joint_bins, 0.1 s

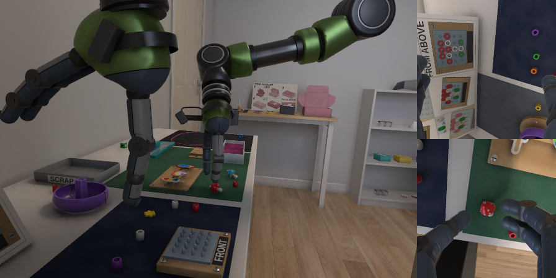R joints -15 -6 81 40 -81 77, 370 -69 49, 0 0 -100, 33 -94 0, 34, tips 0 -26 145, 12 25 146, -12 25 146. L joints 8 -9 105 -1 -105 -8, 451 266 161, 50 0 -87, -87 0 -50, 126, tips 0 75 145, 12 -74 147, -12 -74 147. Torso joints 832. Base. Camera 257 520 233, 21 -96 -19, -97 -22 4

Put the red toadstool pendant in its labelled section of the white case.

128 129 121 129 132 124 69 128 128 128 128 128 128 128 128 128 128 128 128 128 128 128 255 128 128 128 128 128 128 128 128 128 128 128 128 128
